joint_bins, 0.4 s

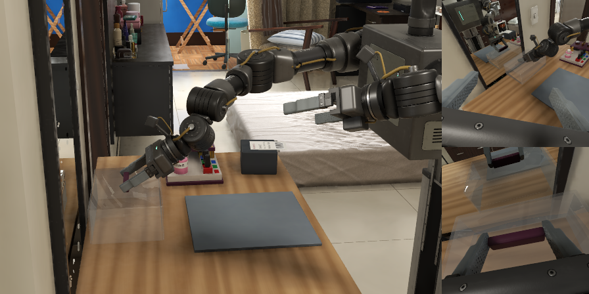R joints 86 -11 -101 45 -42 -42 -46, 796 44 983, 84 -2 -54, -3 -100 0, 80. L joints 19 72 33 126 -70 17 -106, 461 396 1243, 71 -62 -32, -70 -61 -37, 110. Torso joints 744. Base. Camera 801 1455 1577, -16 -93 -34, -99 16 1

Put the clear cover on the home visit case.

140 180 150 219 76 100 169 162 128 128 128 127 128 128 127 255 128 128 128 128
